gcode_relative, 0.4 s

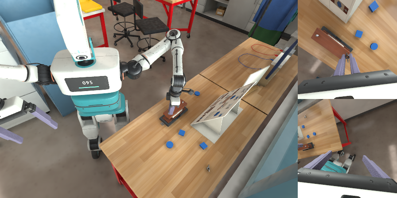R 419 -154 394, -3 26 -97, 19 -95 -26, 128. L 191 457 133, 0 0 -100, 99 -14 0, 17. Base. Camera 777 199 948, -65 12 -75, 14 99 4

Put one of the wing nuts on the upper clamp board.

T2 G91 G1 X-14.1 Y10.9 Z-2.4 A-0.1 B-0.1 C4.5 S0.2
